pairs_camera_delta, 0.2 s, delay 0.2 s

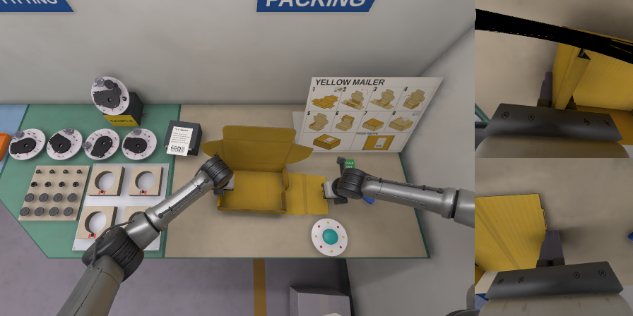R 344 132 829, 0 32 95, 100 -3 1, 0. L -59 105 823, 0 36 93, 100 5 -2, 9. Base. Head -11 69. Camera 834, 0 -36 -93

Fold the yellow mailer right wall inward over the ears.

R: position x=-4 y=-2 z=-13 rotation rx=+11.8 ry=-0.9 rz=+0.0 grip=+1 | L: position x=+3 y=+1 z=+0 rotation rx=+0.0 ry=+0.4 rz=-0.2 grip=-9 | base forward=+0 left=+0 turn_left=+0.0 | head pan=-0.2 tilt=-0.1
